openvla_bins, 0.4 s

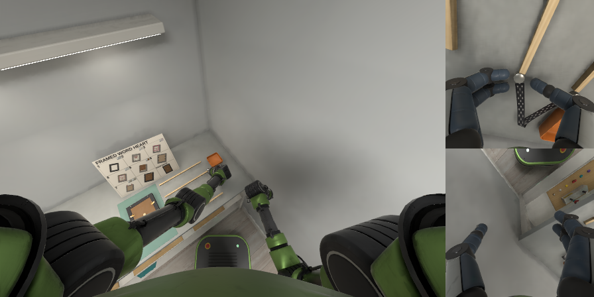R 218 304 895, -2 50 87, -100 4 -5, 111, tips 0 -65 146, 12 64 147, -12 63 146. L -48 231 1075, 0 57 82, -77 -53 37, 30, tips 0 24 130, 12 -23 131, -12 -23 130. Base. Head 0 55. Camera 1018, 0 -57 -82

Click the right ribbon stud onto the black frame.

128 128 128 128 128 128 225 128 128 128 128 128 128 128 128 128 128 132 133 128 128 127 61 128 128 128 128 128 128 128 128 128 128 128 128 128 128
